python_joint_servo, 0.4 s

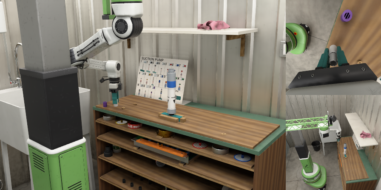R joints -106 66 104 84 -66 -75 74, 581 393 66, 0 0 -100, 84 54 0, 26. Torso joints 550. Base. Camera -676 -1023 607, 70 66 -26, 68 -74 -3
arm.servo_j([-1.857, 1.144, 1.807, 1.458, -1.159, -1.308, 1.296])
arm.gripper.move(0.026)
torso.move(0.550)
base.move(0.000, 0.000, 0.000)

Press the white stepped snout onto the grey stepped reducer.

arm.servo_j([-1.860, 1.216, 1.783, 1.737, -1.185, -1.433, 1.063])
arm.gripper.move(0.000)
